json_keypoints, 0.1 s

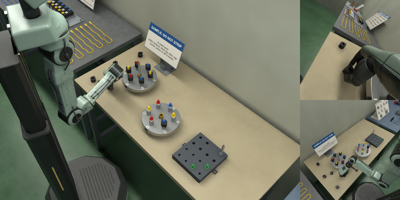R 339 262 898, 0 0 -100, 2 100 0, 16, tips 20 32 148, 20 81 149, 8 53 87, -13 48 78. Base. Camera 41 -1093 2328, 25 60 -75, 92 -39 0
{"arm": {"points": [338.8, 261.8, 1018.0, 338.4, 244.1, 898.0, 339.1, 279.8, 898.1], "thumb": [19.8, 31.8, 148.4], "index": [20.3, 80.7, 149.5], "middle": [8.3, 52.5, 87.3], "ring": [-13.3, 48.2, 78.2]}, "base": [0.0, 0.0, 0.000]}

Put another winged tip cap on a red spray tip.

{"arm": {"points": [352.5, 247.9, 1049.9, 351.9, 238.2, 929.9, 353.3, 258.1, 929.9], "thumb": [20.5, 42.5, 145.7], "index": [21.1, 71.5, 146.9], "middle": [8.3, 52.5, 83.4], "ring": [-13.3, 48.2, 74.7]}, "base": [0.1, 0.0, 0.000]}
